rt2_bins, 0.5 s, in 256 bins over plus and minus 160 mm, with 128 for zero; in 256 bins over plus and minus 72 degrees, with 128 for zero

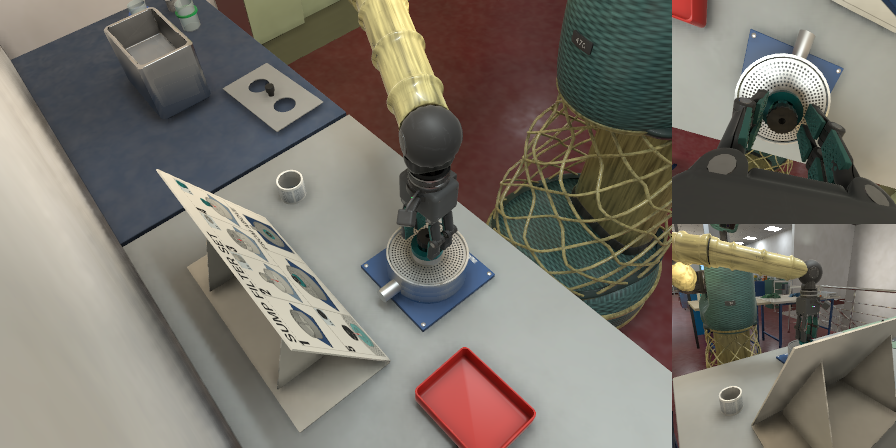R 692 264 122, 0 1 -100, 32 -95 0, 50. Camera 957 750 875, -14 -60 -79, -93 36 -11

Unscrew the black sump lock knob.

0 128 128 128 128 129 28 142
